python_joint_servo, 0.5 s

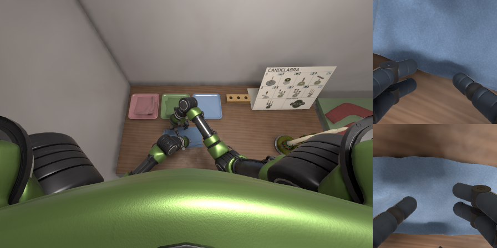R joints -31 4 94 38 -93 110, 379 40 70, -12 -8 -99, 31 -95 4, 38, tips 0 -28 145, 12 27 146, -12 27 147. L joints -44 -29 122 13 -57 146, 271 37 69, 12 9 -99, 31 -95 -4, 38, tips 0 28 146, 12 -27 146, -12 -27 147. Torso joints 677. Base. Head 0 69. Camera 88 1 897, 36 0 -93, 0 -100 0
right.servo_j([-0.547, 0.063, 1.636, 0.669, -1.632, 1.925])
right.gripper.move(0.038)
right.move_thumb(0.000, -0.028, 0.145)
right.move_index(0.012, 0.027, 0.146)
right.move_middle(-0.012, 0.027, 0.147)
left.servo_j([-0.769, -0.503, 2.128, 0.224, -0.991, 2.540])
left.gripper.move(0.038)
left.move_thumb(0.000, 0.028, 0.146)
left.move_index(0.012, -0.027, 0.146)
left.move_middle(-0.012, -0.027, 0.147)
torso.move(0.677)
base.move(0.000, 0.000, 0.000)
head.move(-0.002, 1.199)

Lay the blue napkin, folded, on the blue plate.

right.servo_j([-0.551, 0.059, 1.594, 0.668, -1.593, 1.899])
right.move_thumb(0.000, -0.028, 0.146)
right.move_index(0.012, 0.026, 0.147)
left.servo_j([-0.762, -0.495, 2.077, 0.235, -0.951, 2.521])
left.move_middle(-0.012, -0.026, 0.147)
